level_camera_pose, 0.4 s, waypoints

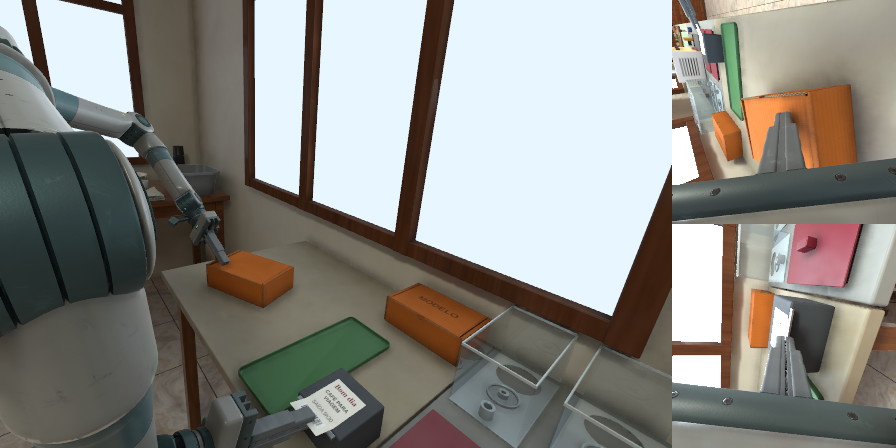R -16 471 404, 74 29 61, -22 96 -19, 0. L -335 465 964, 63 58 -51, -51 81 29, 0. Base. Camera 556, 2 31 95, 100 -7 0
R496618351574529561478596481000 L416616491563558449449581529000 B500500500

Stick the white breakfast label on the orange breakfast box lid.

R497613352573531561476595480000 L416618491562559448448580529000 B500499500
